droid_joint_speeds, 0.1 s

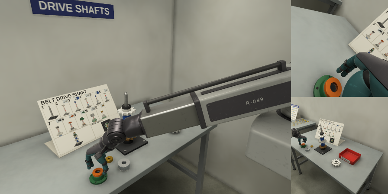R joints -52 71 155 -24 -40 38, 516 535 49, 0 -1 -100, 89 45 0, 61, tips 15 9 122, 24 86 123, 7 85 123, -8 32 78, -18 33 70. Torso joints 693. Base. Camera -82 680 560, 79 -51 -33, -55 -84 -1

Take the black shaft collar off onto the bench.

[0.14, 0.30, -0.072, 0.23, -0.23, -0.35, 0.34, 0.000, 0.000, 0.000, 0.000, 0.000, 0.000, 0.000, 0.000, 0.000, 0.000, 0.000, 0.000, 0.000, 0.000, 0.000, 0.000, 0.000, 0.000, 0.00]
